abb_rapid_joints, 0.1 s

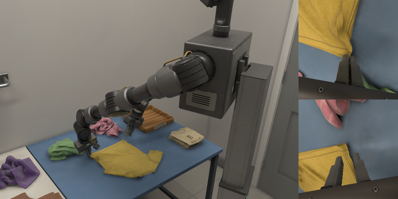R joints 35 17 -54 73 -51 -46 -57, 539 -102 854, 27 22 -94, -33 -89 -31, 22. L joints 59 -1 -117 13 -34 27 102, 638 137 827, 14 -33 -93, 39 89 -26, 2. Torso joints 945. Base. Camera -244 1152 1755, 42 -81 -41, -88 -48 4
T_ROB_R: MoveAbsJ [34.9,17.5,-54.2,73.2,-51.2,-45.7,-56.9], vmax, fine, tool0;
T_ROB_R: g_MoveTo 22.1;
T_ROB_L: MoveAbsJ [58.8,-1.0,-116.9,13.3,-34.3,27.3,101.9], vmax, fine, tool0;
T_ROB_L: g_MoveTo 2.1;
Set_torso [944.7];
Set_base [0.0,0.0,0.0];

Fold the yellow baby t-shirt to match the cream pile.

T_ROB_R: MoveAbsJ [35.1,15.6,-53.3,74.5,-55.6,-48.3,-52.8], vmax, fine, tool0;
T_ROB_R: g_MoveTo 32.1;
T_ROB_L: MoveAbsJ [58.8,-1.0,-116.8,13.4,-34.3,27.3,101.8], vmax, fine, tool0;
T_ROB_L: g_MoveTo 0.6;
